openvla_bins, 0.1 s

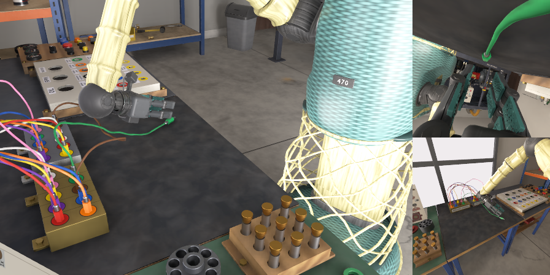R -129 -89 1074, 60 1 80, -76 -33 56, 35. Base. Camera 531, 0 -86 -51

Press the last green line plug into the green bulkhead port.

128 130 129 130 129 128 80 128 128 128
